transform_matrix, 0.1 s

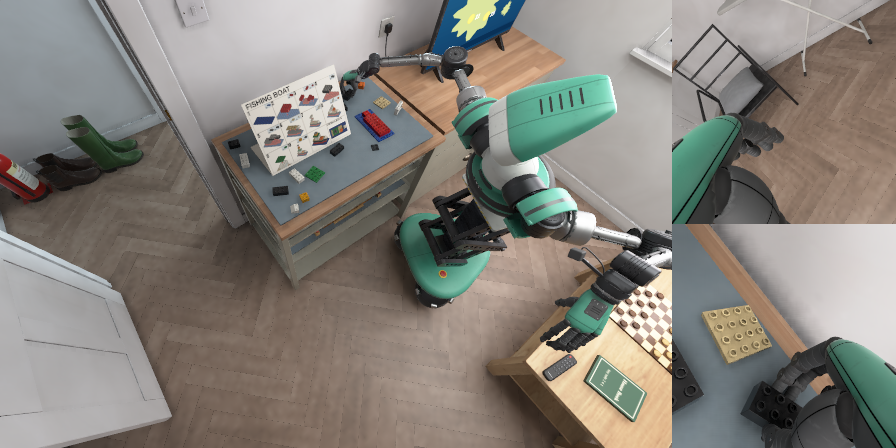R 431 -724 36, 1 -1 -100, 67 -74 1, 27, tips 15 25 124, 23 67 126, 6 67 126, -10 40 62, -21 39 56. L 245 500 265, 0 1 -100, -77 -64 0, 96, tips 15 12 123, 21 -106 124, 4 -106 125, -13 -107 122, -28 -104 102. Base. Camera 865 476 1054, -16 -44 -88, -96 26 4
right matrix: 0.743 0.670 0.006 0.431 0.670 -0.743 -0.013 -0.724 -0.004 0.014 -1.000 0.036; gripper: 0.027; thumb: 0.015 0.025 0.124; index: 0.023 0.067 0.126; middle: 0.006 0.067 0.126; ring: -0.010 0.040 0.062; little: -0.021 0.039 0.056
left matrix: 0.637 -0.771 0.000 0.245 -0.771 -0.637 0.007 0.500 -0.006 -0.004 -1.000 0.265; gripper: 0.096; thumb: 0.015 0.012 0.123; index: 0.021 -0.106 0.124; middle: 0.004 -0.106 0.125; ring: -0.013 -0.107 0.122; little: -0.028 -0.104 0.102
base: 0.000 0.000 0.000

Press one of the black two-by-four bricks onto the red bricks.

right matrix: 0.743 0.670 0.007 0.430 0.670 -0.743 -0.013 -0.724 -0.004 0.014 -1.000 0.057; gripper: 0.012; thumb: 0.016 0.038 0.122; index: 0.023 0.060 0.124; middle: 0.006 0.059 0.124; ring: -0.010 0.040 0.059; little: -0.021 0.040 0.054
left matrix: 0.637 -0.771 0.000 0.245 -0.771 -0.637 0.007 0.500 -0.005 -0.004 -1.000 0.265
